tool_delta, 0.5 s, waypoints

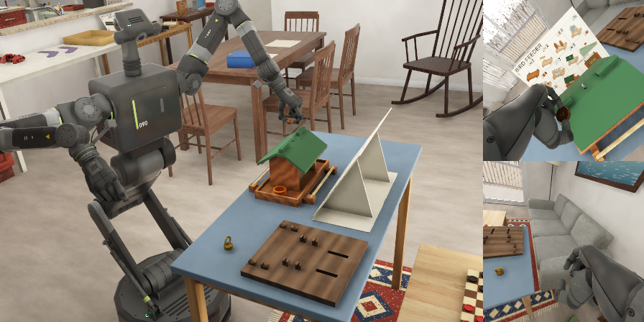R -360 611 1054, 40 91 10, 40 -8 -91, 11, tips 18 29 107, 18 65 108, 7 44 74, -10 40 66, -21 39 60. L 140 652 1613, 0 100 0, -79 0 61, 14, tips 17 -26 107, 18 -66 108, 6 -44 63, -10 -42 56, -22 -41 51. Base. Camera 860, -3 44 90, 100 8 0

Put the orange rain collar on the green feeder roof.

R501500501500500500501t500500500i500500501m500500500r500500500l500500500 L567448508500500501486t500496498i501508497m500500500r500500500l501501501 B500500500
